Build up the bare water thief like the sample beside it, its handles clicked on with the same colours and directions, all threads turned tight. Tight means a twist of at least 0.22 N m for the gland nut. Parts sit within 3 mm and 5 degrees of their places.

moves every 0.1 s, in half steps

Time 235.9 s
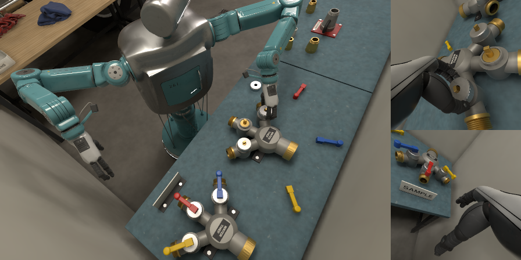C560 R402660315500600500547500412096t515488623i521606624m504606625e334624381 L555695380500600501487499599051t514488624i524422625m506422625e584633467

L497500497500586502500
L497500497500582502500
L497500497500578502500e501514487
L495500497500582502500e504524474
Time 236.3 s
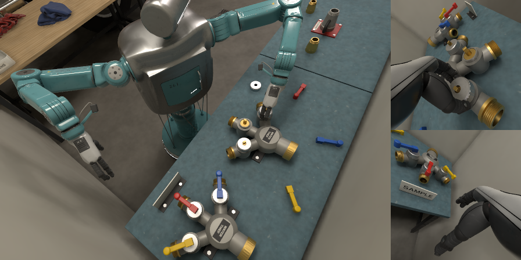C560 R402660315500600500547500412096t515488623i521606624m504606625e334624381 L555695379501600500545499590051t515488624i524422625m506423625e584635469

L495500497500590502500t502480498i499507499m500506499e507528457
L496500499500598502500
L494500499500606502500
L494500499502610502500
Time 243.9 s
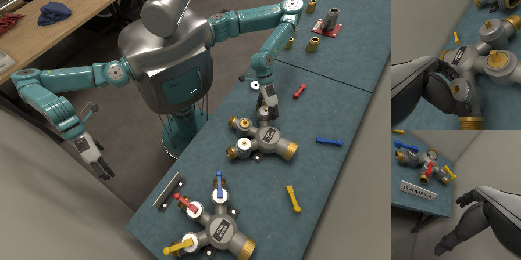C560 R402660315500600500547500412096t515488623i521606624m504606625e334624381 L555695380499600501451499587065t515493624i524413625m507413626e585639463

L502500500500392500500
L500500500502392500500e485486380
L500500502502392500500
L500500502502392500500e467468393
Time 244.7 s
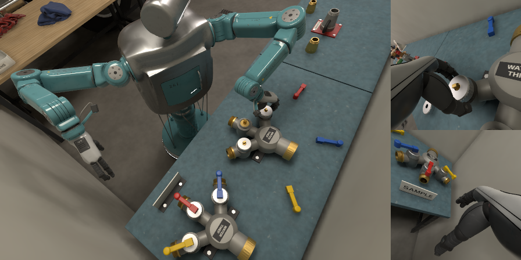C560 R402660315500600500547500412096t515488623i521606624m504606625e334624380 L554696380499600500412499453065t515493624i524413625m507413626e573624423

L500496500500426500500
L500498500500468500500
hold
hold
hold
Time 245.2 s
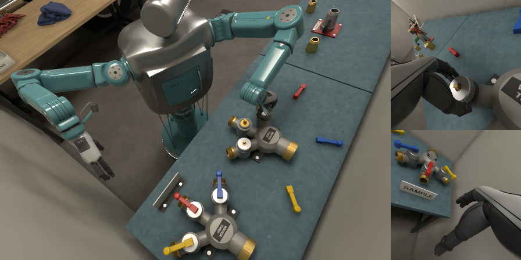C560 R402660315500600500547500412096t515488623i521606624m504606625e334624381 L554695380499600500426499433065t515493624i524413625m507413626e570621420

hold
L500502500500504500500t500498500i500501500m500502500
L498502500500506500500t500495500i500505500m500505500
L498500500500506500500t500495500m500505500
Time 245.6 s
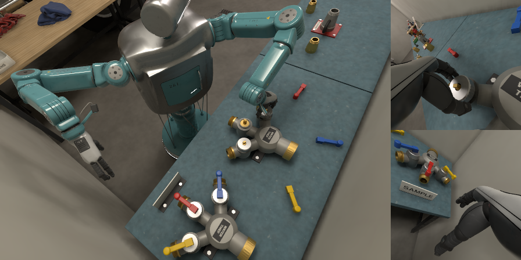C560 R402660315500600500547500412096t515488623i521606624m504606625e334624381 L554695380499600500424499435059t515490624i524415625m507416626e570621420

L500500500500506500500t500495500i500504500m500505500
L502500500500506500500t500496500i500499500m500505500
L500500498500506500500t500496500i500499500m500501500
L500500498500506500500t500501500
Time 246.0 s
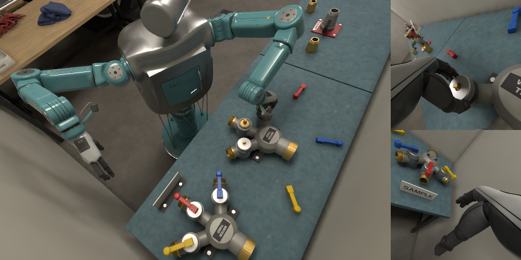C560 R402660315500600500547500412096t515488623i521606624m504606625e334624381 L554695380499600500421499439054t515486624i524416626m506418626e570621420

L500500498500512500500t500495500i500504500m500504499
L502500500500538500500t501489499i500507500m500508499e503486514
L502500500498570500500t501483498i500509500m500510498
L502500498498594500500i500508499
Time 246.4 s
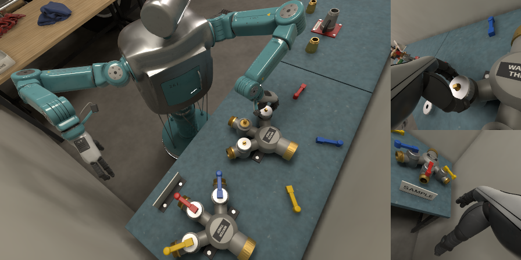C560 R402660315500600500547500412096t515488623i521606624m504606625e334624381 L555696380499600500405499470051t515485624i524418626m506420626e571619423

L501500496498604500500t501483497i499509499m500510498e528492561
L501500494498610500500
L499500494498612500500e543522597
L496500493498612500500t504483498e546544613
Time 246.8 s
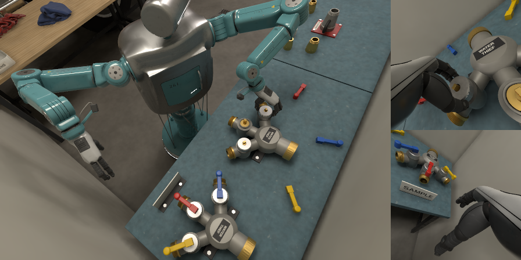C560 R402660315500600500547500412096t515488623i521606624m504606625e334624381 L555696380499600501407499537051t513485624i523419625m506420625e579620439

L496500493498612500500e541558624
L496500493498612502500e526554625
L494500493498610502500e509540605
L493500495497600503500e499530578
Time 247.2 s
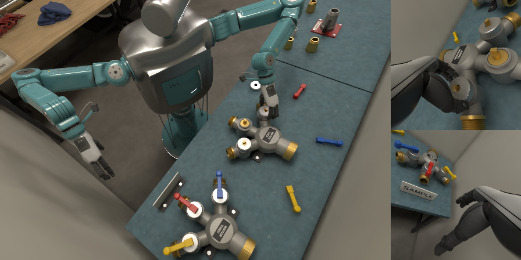C560 R402660315500600500547500412096t515488623i521606624m504606625e334624381 L555696380500600502470498595051t512486624i523420625m506421625e584631463

L491500496497590503500
L491500496498584502500t507481497i500506499
L491500496498582502500
Re500500500 L491500496498580502500e504520491
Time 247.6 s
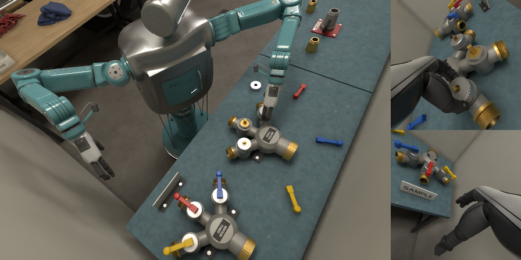C560 R402660315500600500547500412096t515488623i521606624m504606625e334624381 L555696380500600501529499596051t513487624i523421625m506422625e584633470

L491500496498582502500e505530478
L489500498499588504500e506528464
L489500498499594504500e506522443
L488500501501602504500i500504500m500505499e502510428
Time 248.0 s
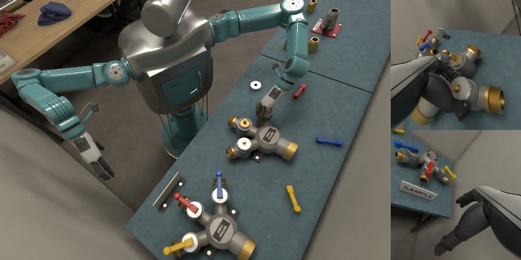C560 R402660315500600500547500412096t515488623i521606624m504606625e334624381 L555696379500600500581500559051t515488624i523422625m506423625e585639463

L488500501500608502500e498508408
L488500503501612504500e491504399
L488500503501608504500e486504401
L488498503501586504500t502480497e484502422
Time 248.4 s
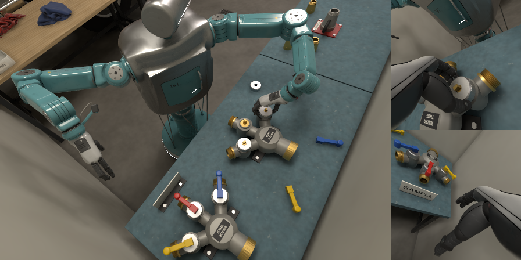C560 R402660315500600500547500412096t515488623i521606624m504606625e334624381 L555696379500600499599500487051t518488625i523421625m505424625e584639444

L491498504500558502500e487498452
L491500504502530502500t500479497m501504499
hold
Lt499479497
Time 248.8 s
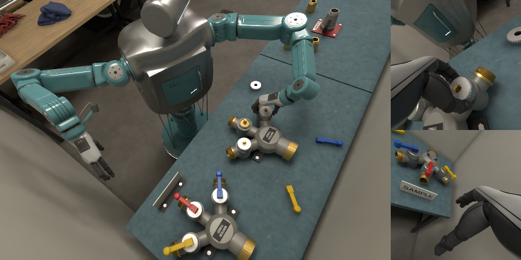C560 R402660315500600500547500412096t515488623i521606624m504606625e334624381 L554696379500600499595500468051t517489624i523422625m506424625e582639437

hold
Lt499480498i500503500
L491494504499500494500t500491500i500502500m500502500
L489488505493500479500t501500500i500499500m499500500
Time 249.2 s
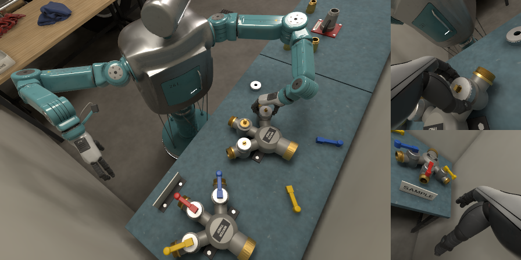C560 R402660315500600500547500412096t515488623i521606624m504606625e334624381 L554696380502600499595498468052t516489625i524422625m506424625e582639438

L489484505489500470500t501501500m500499500
L491482504488500466500t501501500i500498500m500498500
L495484503490500463500t501500500i500497500m500497500
L498488500490498463500t500503500i500494500m500492500
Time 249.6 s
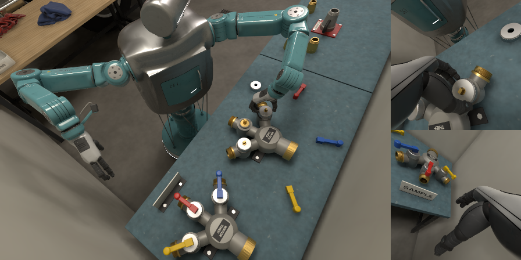C560 R402660315500600500547500412096t515488623i521606624m504606625e334624381 L554692380529595490590469469056t517491625i524419625m506421625e582634440

L516492517492498473500t499508500i500489500m500487500
L545496545t498508500i500490500m501488500
L567500544500500498500t498505500i500493500m501492500e512502561
L577504515m501498500
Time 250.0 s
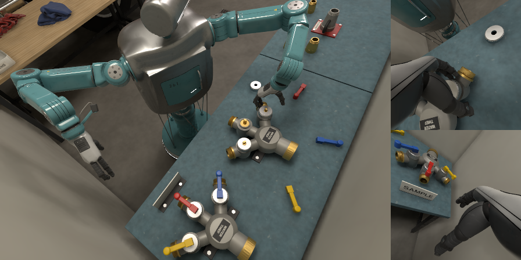C560 R402660315500600500547500412096t515488623i521606624m504606625e334624381 L564691387537592487587461471078t515499625i524408625m507404625e584633449

L566504475
L547504438m499505500
L513502411
L471500392m492506501
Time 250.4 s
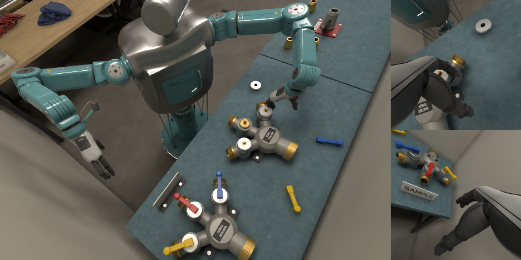C560 R403659316499600500547500412096t515488623i521606624m504606625e334624380 L574692378538592489586461467072t515499625i527414626m518411625e582633442

L430500401m487504501e473492416
L494500499504498499500t500499500i498493499m488495500 B500500500
L502500516i499497499m493486500
L502504516502498500500i500496500m496483500
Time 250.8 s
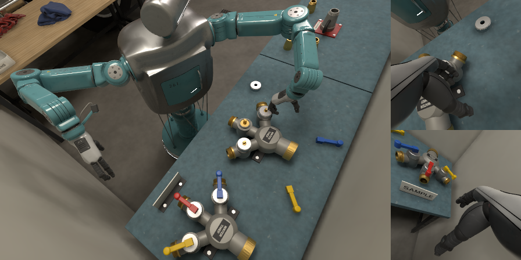C560 R402660315500600500547500412096t515488623i521606624m504606625e334624380 L574691376538592489585461465068t515498625i524410625m503421625e582633439

L495504503i500499500m497482500
Lm498480499
L492504502i500499500m499478499
L500506510498500500500i500499500m500476499
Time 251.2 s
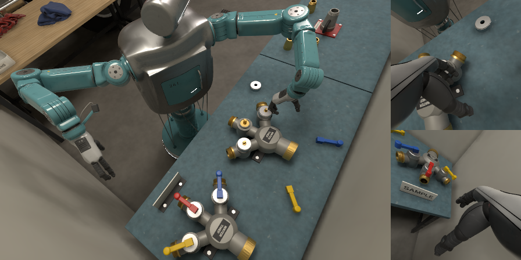C560 R403660315500600500547500412096t515488623i521606624m504606625e334624380 L575691377538592489586460467071t515498625i524408625m502417625e582633440

L505510523494502499500m501475498
L494510546m502476498
L473510563m502477498
L447510557m503480498
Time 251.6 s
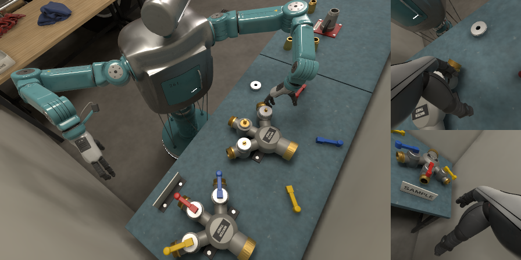C560 R403660315500600500547500412096t515488623i521606624m504606625e334624380 L573692387538591486586460468082t515498625i524408625m505394624e584634450

L433502540m503496499
L428500516m502512502e498488498
L426500492m500516502
L431500460
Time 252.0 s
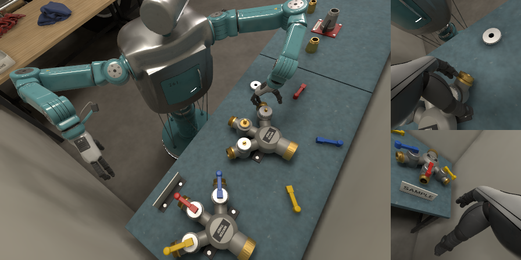C560 R402660315500600500547500412096t515488623i521606624m504606625e334623381 L558692388539591486585459467078t515498625i524408625m507404625e584633450

L444504441501500504500m499506500
L472508451506500517500
L501512477511500528500m500501500
L515514493512500536500
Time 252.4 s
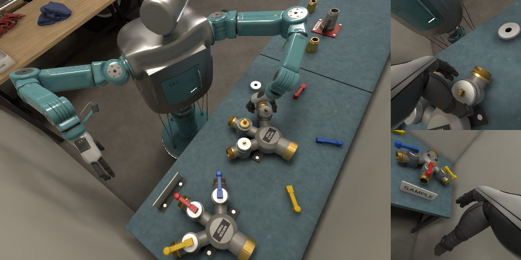C560 R402660315500600500547500412096t515488623i521606624m504606625e334623380 L553694380526596491590473466076t515498625i524408625m506407625e582635440

L512514497512500536500
L507514496512500536500
L505514497511500532500
L504510499507500521500
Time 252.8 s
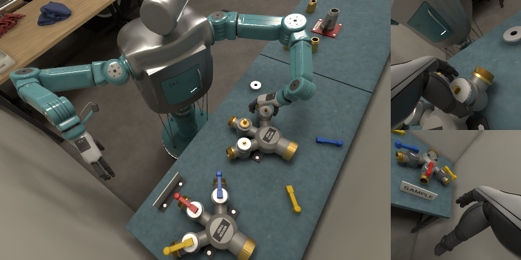C560 R402660315500600500547500412096t515488623i521606624m504606625e334623381 L554697380503600499593497465076t515498625i524408625m506407625e582640437

L500504500
hold
hold
hold
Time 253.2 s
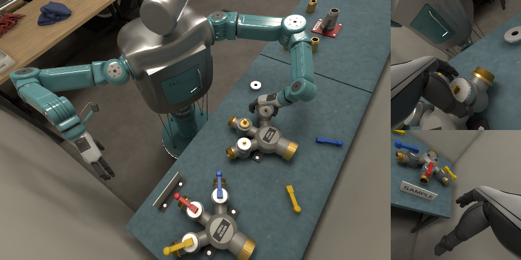C560 R402660315500600500547500412096t515488623i521606624m504606625e334623381 L554697380500600500594500465076t515498625i524408625m506407625e581641437

L500498500502478500500t500497500i500505500m500505500e506490517
L500496500502456500500
L502496500500448500500t500497500m500505500
L502496500498444500500t500497500i500502500
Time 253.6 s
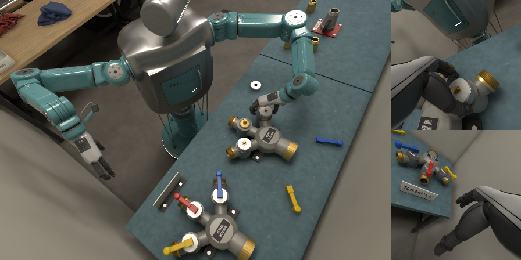C560 R402660315500600500547500412096t515488623i521606624m504606625e334624380 L554697380500600500600500493068t515496625i524412625m506412625e583640442

L502498498500426500500i500502500m500502500
L502500498500406500500t500500499i500501500m500501500e510494582
L502500500500396500500t500498500i500502500m500502500
L502500500500396500500t501491500i500505500m500505500
